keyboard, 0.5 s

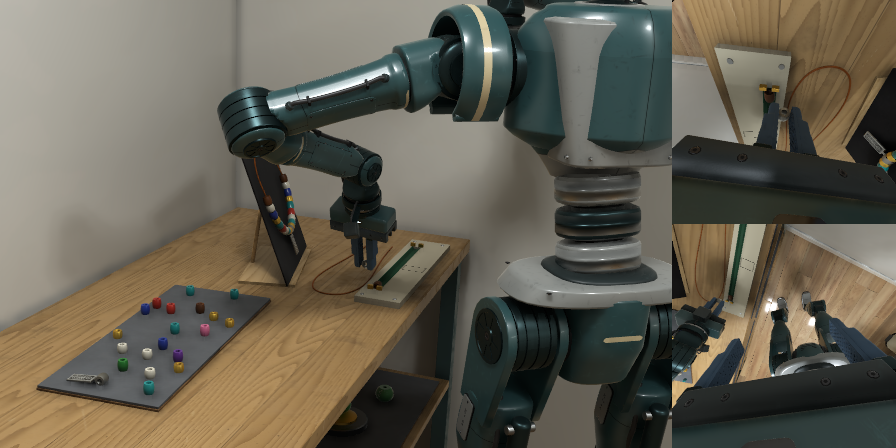R 299 240 1621, 0 100 0, 97 0 24, 110. L 73 536 1586, 9 93 34, -89 -7 44, 15. Base. Camera 601, 1 28 96, 100 -4 0

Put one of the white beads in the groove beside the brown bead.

L> d24 f9 w13 i5 q5 l7 x2
